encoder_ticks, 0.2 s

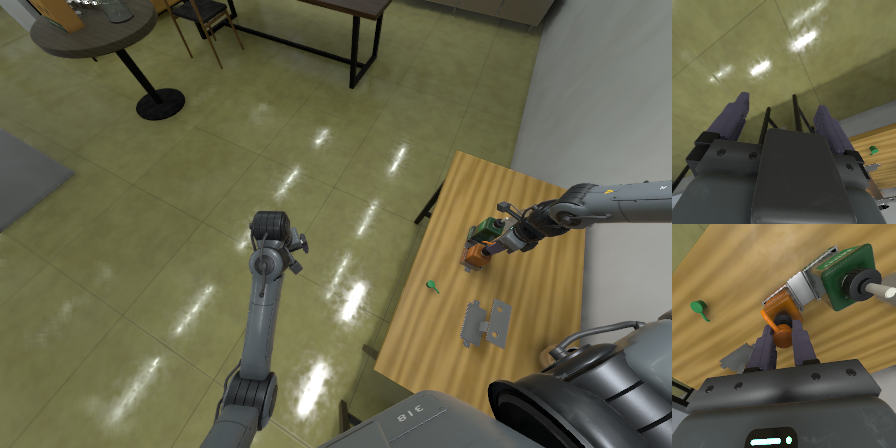R joints -22 115 -41 107 -23 8 -88, 240 -603 872, 1 0 -100, 26 -97 0, 25. L joints 17 -7 -28 97 5 -115 24, 462 30 907, 0 0 -100, 0 -100 0, 94. Torso joints 461. Camera 216 -24 1572, 39 -16 -91, -38 -92 0
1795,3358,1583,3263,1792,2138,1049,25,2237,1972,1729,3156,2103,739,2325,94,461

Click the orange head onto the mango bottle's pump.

1798,3360,1577,3266,1795,2136,1048,19,2237,1972,1729,3158,2103,736,2325,94,460
